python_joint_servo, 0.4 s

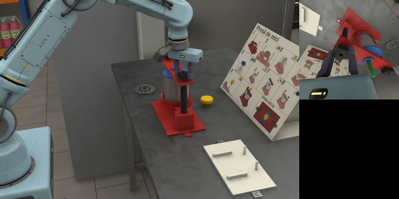R joints -19 40 -5 79 -17 73 -51, 626 166 208, 0 0 -100, -71 71 0, 36. Torso joints 529. Base. Camera 309 -951 736, 17 87 -47, 97 -22 -5
arm.servo_j([-0.340, 0.690, -0.090, 1.381, -0.290, 1.266, -0.898])
arm.gripper.move(0.036)
torso.move(0.529)
base.move(0.000, 0.000, 0.000)

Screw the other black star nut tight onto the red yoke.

arm.servo_j([-0.461, 0.744, -0.309, 1.308, -0.144, 1.327, -0.133])
arm.gripper.move(0.000)
